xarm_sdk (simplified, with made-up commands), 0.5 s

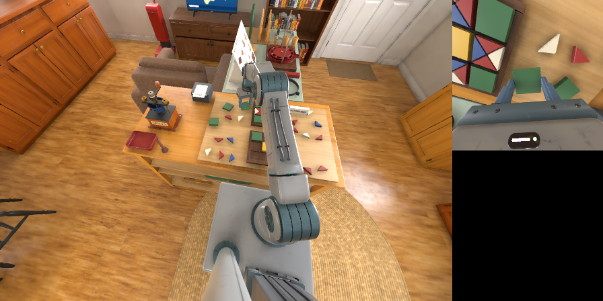R 717 179 59, -1 0 -100, -46 89 0, 55. Base. Camera -12 163 756, 47 9 -88, 19 -98 0
arm.set_servo_cartesian([717.1, 179.2, 58.9, 179.7, -0.3, -152.4])
arm.set_gripper_position(426)
base.move(0.0, 0.0, 0.0)

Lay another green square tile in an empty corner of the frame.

arm.set_servo_cartesian([638.9, 95.4, 98.1, 179.6, -0.5, -162.0])
arm.set_gripper_position(381)
